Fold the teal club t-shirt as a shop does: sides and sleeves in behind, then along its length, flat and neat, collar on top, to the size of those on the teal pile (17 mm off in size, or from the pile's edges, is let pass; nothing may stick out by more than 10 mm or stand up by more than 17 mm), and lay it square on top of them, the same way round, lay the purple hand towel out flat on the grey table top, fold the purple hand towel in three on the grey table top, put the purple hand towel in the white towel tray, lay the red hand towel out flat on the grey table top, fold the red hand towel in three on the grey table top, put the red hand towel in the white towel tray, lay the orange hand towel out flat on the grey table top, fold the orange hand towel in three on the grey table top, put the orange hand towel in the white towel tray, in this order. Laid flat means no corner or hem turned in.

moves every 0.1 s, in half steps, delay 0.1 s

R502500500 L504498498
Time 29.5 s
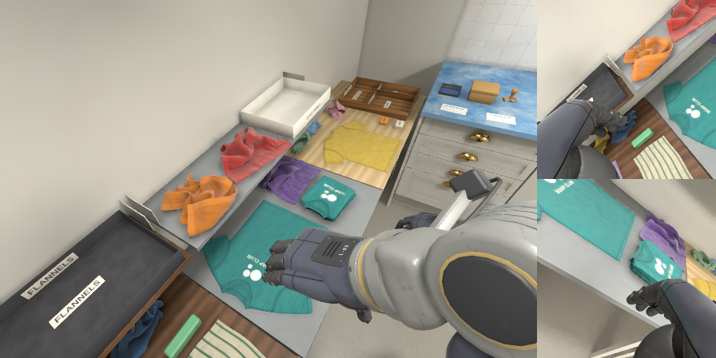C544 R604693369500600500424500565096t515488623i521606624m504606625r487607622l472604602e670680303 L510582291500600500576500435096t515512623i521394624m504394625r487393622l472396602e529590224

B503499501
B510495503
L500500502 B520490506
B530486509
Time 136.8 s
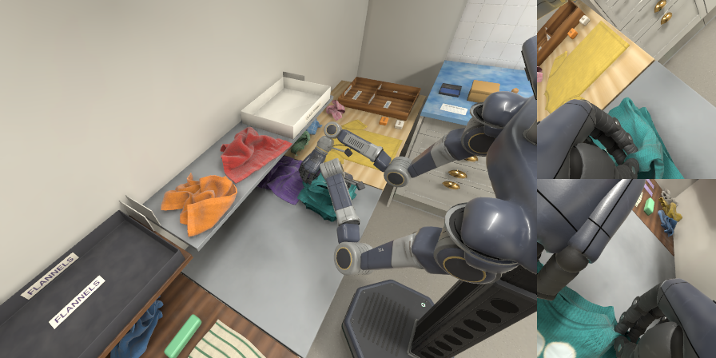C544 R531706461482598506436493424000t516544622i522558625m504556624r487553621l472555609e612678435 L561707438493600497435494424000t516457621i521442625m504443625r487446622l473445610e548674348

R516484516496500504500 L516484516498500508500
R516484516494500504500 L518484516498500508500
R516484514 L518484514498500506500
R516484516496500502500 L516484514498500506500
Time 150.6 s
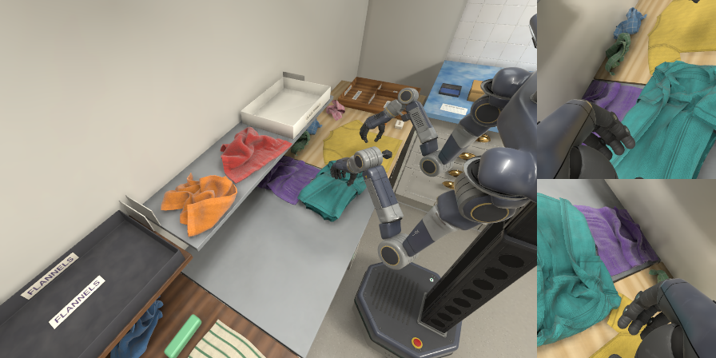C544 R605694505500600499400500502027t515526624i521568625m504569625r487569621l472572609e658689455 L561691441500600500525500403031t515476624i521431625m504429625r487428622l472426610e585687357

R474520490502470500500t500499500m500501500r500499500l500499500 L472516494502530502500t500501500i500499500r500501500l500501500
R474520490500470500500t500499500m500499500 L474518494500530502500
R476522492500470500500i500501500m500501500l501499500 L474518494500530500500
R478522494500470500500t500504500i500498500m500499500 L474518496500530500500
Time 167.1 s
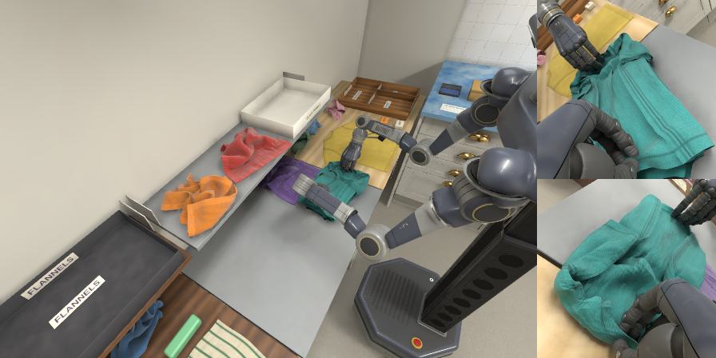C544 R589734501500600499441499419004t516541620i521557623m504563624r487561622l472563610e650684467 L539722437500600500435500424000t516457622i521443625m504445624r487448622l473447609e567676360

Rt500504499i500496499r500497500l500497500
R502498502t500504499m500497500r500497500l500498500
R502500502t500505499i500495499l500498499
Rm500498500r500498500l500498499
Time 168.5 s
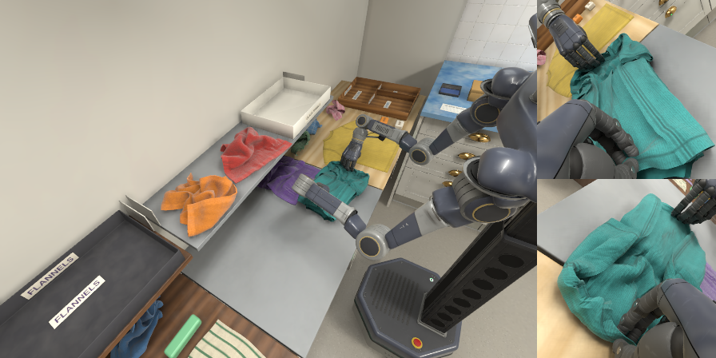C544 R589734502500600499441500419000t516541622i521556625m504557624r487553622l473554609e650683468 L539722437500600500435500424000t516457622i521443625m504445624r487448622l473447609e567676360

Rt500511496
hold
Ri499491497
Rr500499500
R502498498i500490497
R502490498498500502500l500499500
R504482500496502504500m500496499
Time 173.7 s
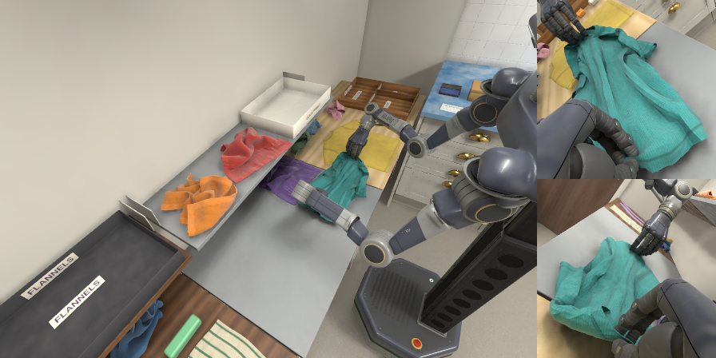C544 R592718504481595475442469425000t517541623i522556626m504556625r487550621l472552609e648680471 L536722429500600499439499421000t515456622i521443625m504445624r487448622l473447609e567678353

L496500490 B499540500
L496500490502500500500 B499549500
B500556500
B500561500
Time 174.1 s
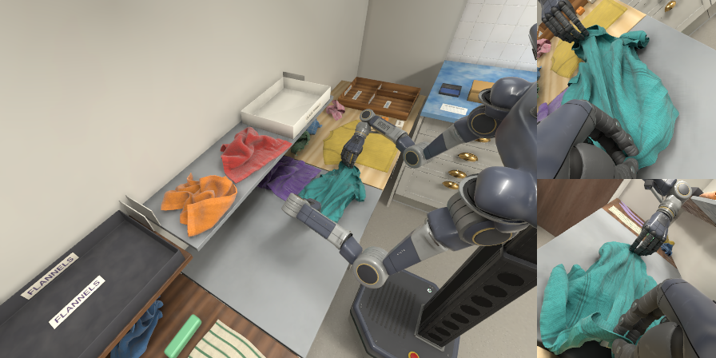C544 R578718482481595475442469424000t517541623i522556626m504556625r487550621l472552609e637680454 L522722408500600501439500421000t515456622i521443625m504445624r487448622l473447609e556678336

B499563500
B499563500
B500561500
B500557500
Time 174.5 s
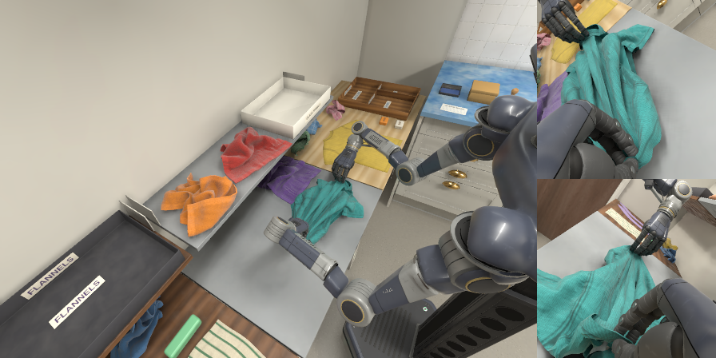C544 R565718462482595475442469424000t517541623i522556626m504556625r487550621l472552609e622680431 L509722388500600501439500421000t515456622i521443625m504445624r487448622l473447609e541678313

B500550500
B500541500
B500530500
B499519500
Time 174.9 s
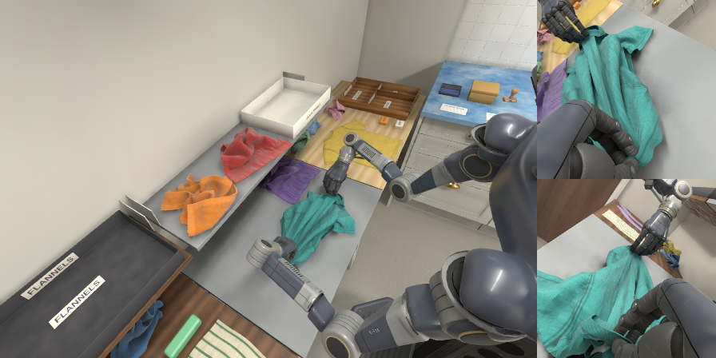C544 R554718446482595476442470424000t517541623i522556626m504556625r487550621l472552609e611680415 L498722371500600501439501421000t515456622i521443625m504445624r487448622l473447609e531678297

hold
hold
hold
hold
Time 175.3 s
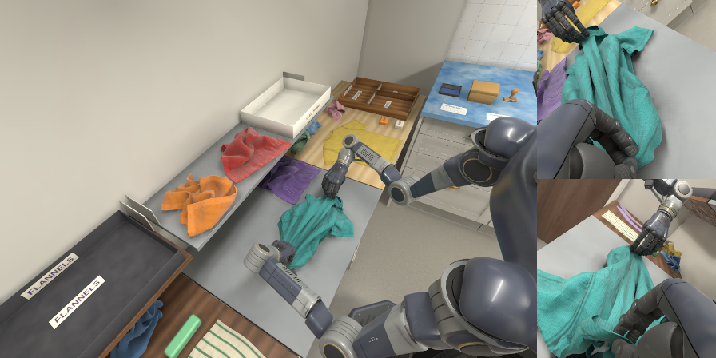C544 R554718445481595475442469424000t517541623i522556626m504556625r487550621l472552609e611680414 L498722371500600500439500421000t515456622i521443625m504445624r487448622l473447609e530678295

hold
hold
hold
hold
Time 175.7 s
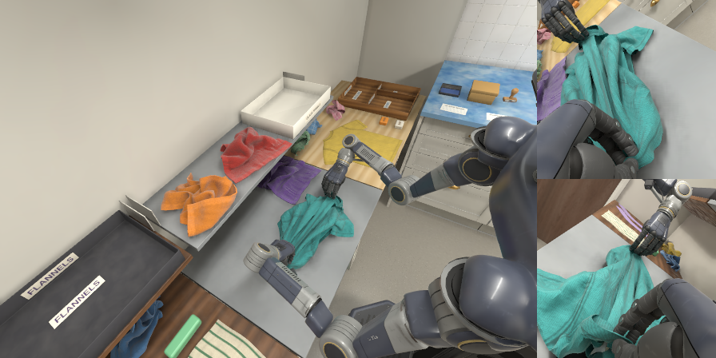C544 R554718445482595475442469424000t517541623i522556626m504556625r487550621l472552609e611680413 L498722370500600501439500421000t515456622i521443625m504445624r487448622l473447609e530678295

hold
hold
hold
hold
R500488496502502500500 L502488498500498502500
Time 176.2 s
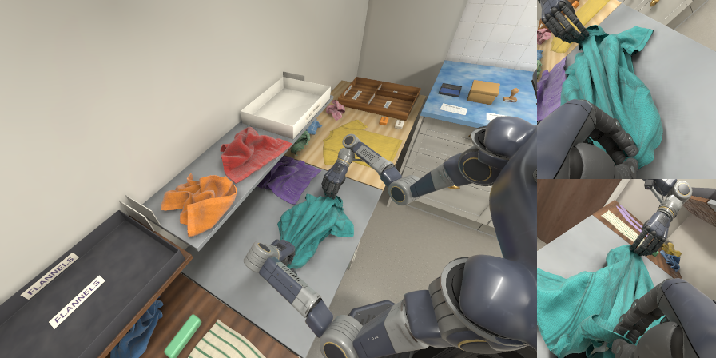C544 R554718445482595475442469424000t517541623i522556626m504556625r487550621l472552609e611680413 L498722371500600500439500421000t515456622i521443625m504445624r487448622l473447609e530678295

R500478494504504500500 L504476500502496502500
R500476494504504500500 L504472502502494502500
R500476494504504500500 L504474502502494502500
R498476496504506500500 L504474502502494502500
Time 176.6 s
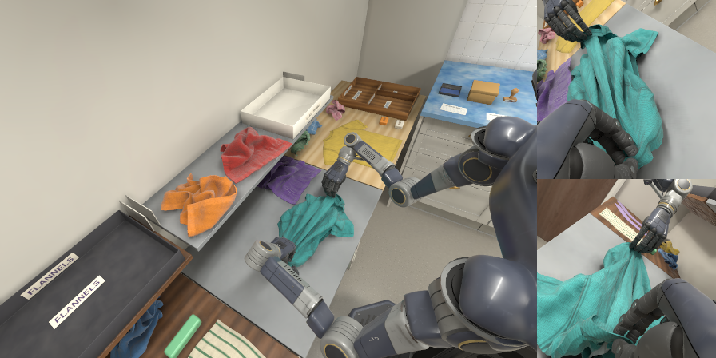C544 R554714444481596478440471425000t517541623i522556626m504556625r487550621l472552609e611682411 L498718371498600501442500419000t515456622i521443625m504445624r487448622l473447609e530678295

R498476496504506500500 L504474500502494502500
R500476494504504502500 L504472500502494504500
R500476494504504502500 L504472502
R500476494504506500500 L504474502500496502500
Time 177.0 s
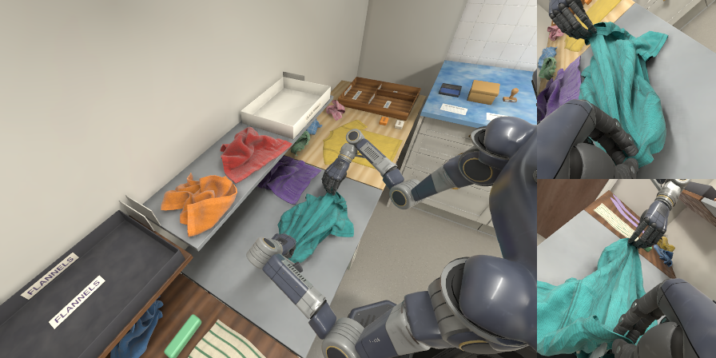C544 R553709444480596482438473427000t517541623i522556626m504556625r487550621l472552609e611683410 L499712372496600503445500416000t515456622i521443625m504445624r487448622l473447609e531679294

R498478496504506500500 L504474502502494502500
R498478496504504500500 L504474502502494502500
R500476494504504500500 L504472502502496504500
R500476494504504500500 L506472502502496504500
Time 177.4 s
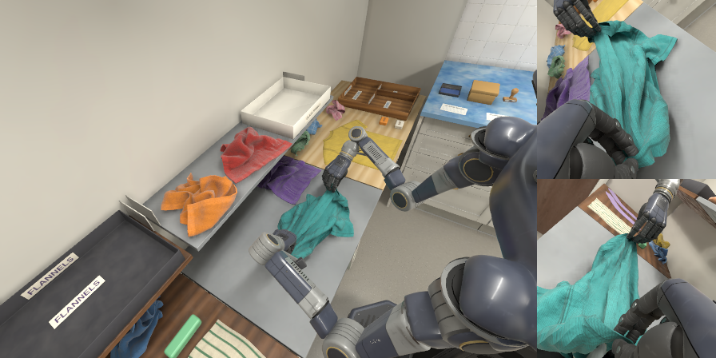C544 R553704443479597486435476428000t517541623i522556626m504556625r487550621l472552609e611683408 L499706373494600503449500414000t515456622i521443625m504445624r487448622l473447609e531679294

R500476494504506500500 L506474502500494502500
R498476496504506500500 L504474502500494502500
R498476496504504500500 L504472502502494502500
R498476494504504500500 L504474502502494502500
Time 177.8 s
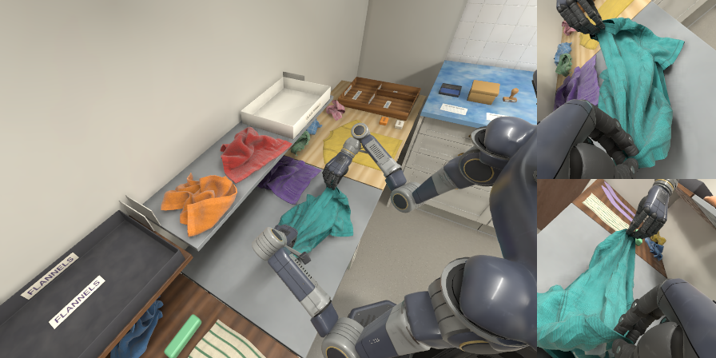C544 R552698443479597490432478430000t517541623i522556626m504556625r487550621l472552609e611683408 L500700374492600504453500412000t515456622i521443625m504445624r487449622l473447609e531679294

R500476494504504500500 L504474502502496504500
R500478494504506500500 L504474502502496504500
R500476496504506500500 L504472502502494502500
R500476496504504500500 L504472502502494502500
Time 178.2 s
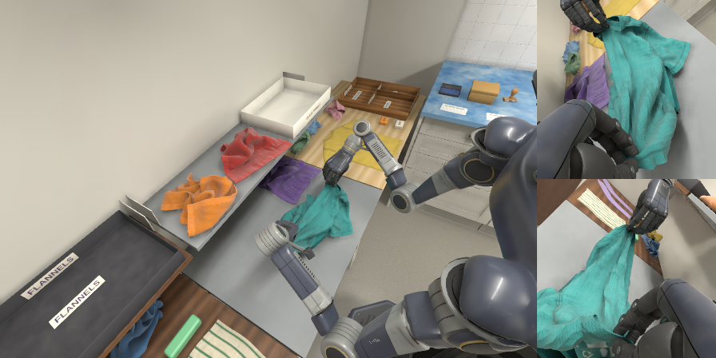C544 R552694442479597494429480432000t517541623i522556626m504556625r487550621l472552609e611683407 L500695374490599505456500410000t515456622i521443625m504445624r487449622l473447609e530678295

R498476496504504502500 L504474502502496502500
R498476494504504502500 L504474502502496502500
R500478494504504500500 L504474502502494502500
R500486496504504500500 L504484500500496502500
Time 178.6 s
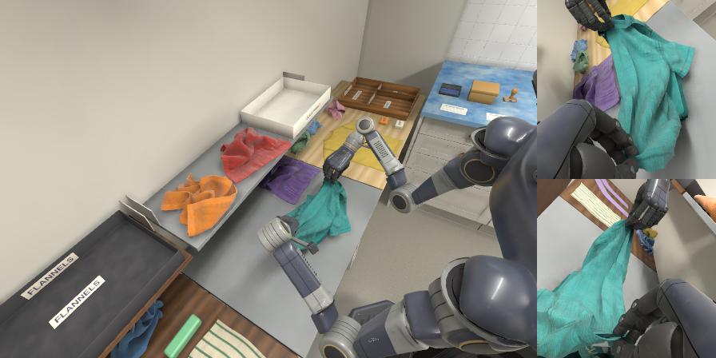C544 R551689441478597498427482434000t517541623i522556626m504556625r487550621l472552609e610683407 L501689375488599506459500409000t515456622i521443625m504445624r487449622l473447609e529677295

hold
R502498498500500500500
hold
hold
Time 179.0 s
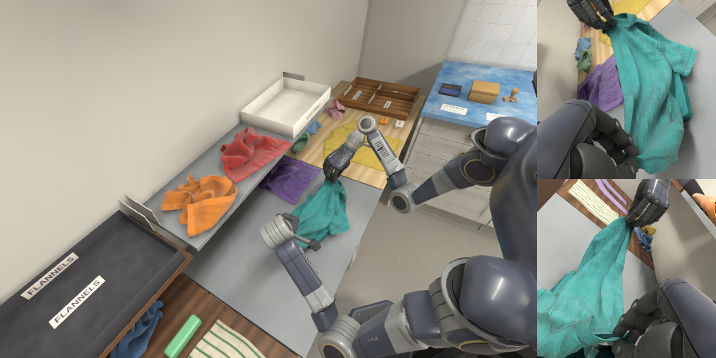C544 R551688441478598499426483435000t517541623i522556626m504556625r487550621l472552609e610683407 L501688375487599505460500408000t515456622i521443625m504445624r487449622l473447609e529677295

hold
hold
L502496498
R502488498e498488500 L502488498e496486496
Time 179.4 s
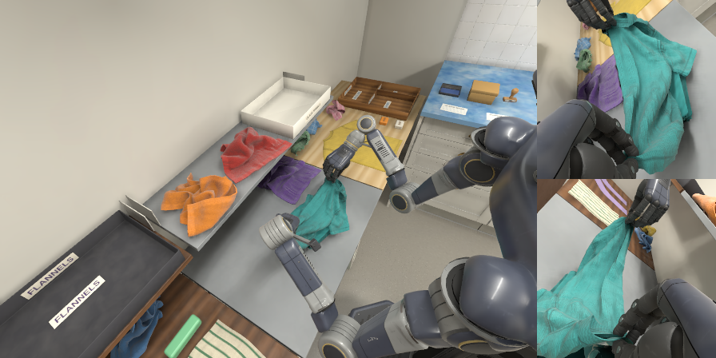C544 R551688441478598499426483435000t517541623i522556626m504556625r487550621l472552609e610683407 L501688375487599505460500408000t515456622i521443625m504445624r487449622l473447609e529677295

R502474498e498474500 L502474498e496472496
R500460498e498462502 L500462498e498462500
R502452498e496456504 L502452498e496456502
R502448498e496454506 L502448498e494454502
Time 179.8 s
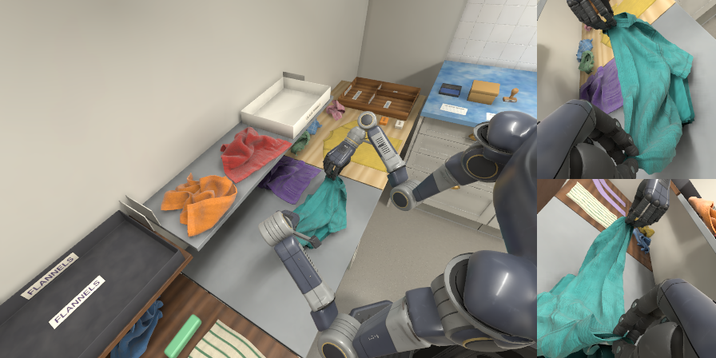C544 R551680441478598499426483435000t517541623i522556626m504556625r487550621l472552609e610676407 L501680375487599506460500408000t515456622i521443625m504445624r487449622l473447609e528670295

R502452498e498456504 L502450498e494456502
R502456500e498458502 L500456498e498458502
R502460500e498458502 L500460498e500458500
R502460498e500458500 L502462498e500458500
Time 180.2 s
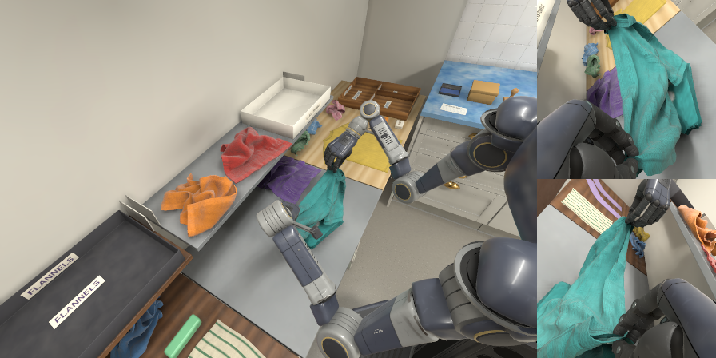C544 R551671441478598499426483435000t517541623i522556626m504556625r487550621l472552609e609667408 L501671375487599505460500408000t515456622i521443625m504445624r487449622l473447609e527660295

R502458496e500458500 L502458498e500458500
R502458498e500458502 L502458498e498458502
R502458498e498458502 L502458498e498458502
R502460498e498458502 L502460498e498458500
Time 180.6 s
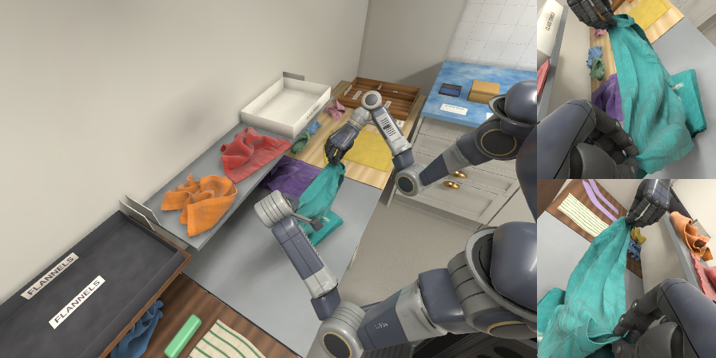C544 R551662441478598499426483435000t517541623i522556626m504556625r487550621l472552609e610658408 L501662375487599505460500408000t515456622i521443625m504445624r487449622l473447609e528651295

R500464498e500460500 L502464498e502460500
R502474498e502464496 L502474498e506466500
R502488498e502480498 L502488498
hold
